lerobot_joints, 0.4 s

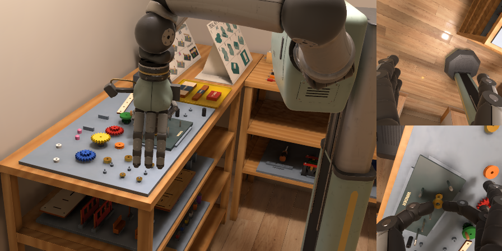R joints 98 44 -115 114 -69 -4 144, 470 -214 98, 3 1 -100, 97 25 3, 11, tips 0 -17 129, 23 78 145, 0 12 131, -23 78 145. L joints 152 59 -141 113 -84 27 -138, 447 393 326, 0 0 -100, 0 -100 0, 126, tips 0 76 145, 23 -74 147, 0 -74 147, -23 -74 147. Torso joints 785. Base. Camera 387 1302 806, -1 -90 -43, -100 -1 6
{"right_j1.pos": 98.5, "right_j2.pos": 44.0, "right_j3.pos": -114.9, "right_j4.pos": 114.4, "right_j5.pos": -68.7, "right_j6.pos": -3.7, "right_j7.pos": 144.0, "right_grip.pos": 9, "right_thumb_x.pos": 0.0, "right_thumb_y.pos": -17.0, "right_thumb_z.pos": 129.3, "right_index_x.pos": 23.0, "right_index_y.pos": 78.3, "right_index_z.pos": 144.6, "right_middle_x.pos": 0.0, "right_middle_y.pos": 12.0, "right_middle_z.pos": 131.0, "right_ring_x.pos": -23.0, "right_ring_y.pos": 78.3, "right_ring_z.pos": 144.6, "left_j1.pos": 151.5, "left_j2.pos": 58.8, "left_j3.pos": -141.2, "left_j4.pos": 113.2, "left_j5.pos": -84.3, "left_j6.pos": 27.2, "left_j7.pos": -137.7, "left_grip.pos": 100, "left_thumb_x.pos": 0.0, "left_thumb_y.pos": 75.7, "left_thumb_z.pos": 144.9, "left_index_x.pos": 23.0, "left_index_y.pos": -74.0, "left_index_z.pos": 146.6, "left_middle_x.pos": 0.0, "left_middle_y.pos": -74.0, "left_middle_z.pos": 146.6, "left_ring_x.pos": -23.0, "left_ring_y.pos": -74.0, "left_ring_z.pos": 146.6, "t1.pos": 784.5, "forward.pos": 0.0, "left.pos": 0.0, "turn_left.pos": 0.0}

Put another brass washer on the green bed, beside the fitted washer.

{"right_j1.pos": 97.2, "right_j2.pos": 52.8, "right_j3.pos": -118.1, "right_j4.pos": 113.5, "right_j5.pos": -66.1, "right_j6.pos": -6.4, "right_j7.pos": 137.2, "right_grip.pos": 0, "right_thumb_x.pos": 0.0, "right_thumb_y.pos": -11.4, "right_thumb_z.pos": 126.5, "right_index_x.pos": 23.0, "right_index_y.pos": 78.4, "right_index_z.pos": 144.5, "right_middle_x.pos": 0.0, "right_middle_y.pos": 4.1, "right_middle_z.pos": 126.3, "right_ring_x.pos": -23.0, "right_ring_y.pos": 78.4, "right_ring_z.pos": 144.5, "left_j1.pos": 151.2, "left_j2.pos": 58.8, "left_j3.pos": -141.3, "left_j4.pos": 113.2, "left_j5.pos": -84.0, "left_j6.pos": 26.9, "left_j7.pos": -137.7, "left_grip.pos": 100, "left_thumb_x.pos": 0.0, "left_thumb_y.pos": 75.7, "left_thumb_z.pos": 144.9, "left_index_x.pos": 23.0, "left_index_y.pos": -74.0, "left_index_z.pos": 146.6, "left_middle_x.pos": 0.0, "left_middle_y.pos": -74.0, "left_middle_z.pos": 146.6, "left_ring_x.pos": -23.0, "left_ring_y.pos": -74.0, "left_ring_z.pos": 146.6, "t1.pos": 786.9, "forward.pos": 0.1, "left.pos": -0.2, "turn_left.pos": 0.0}
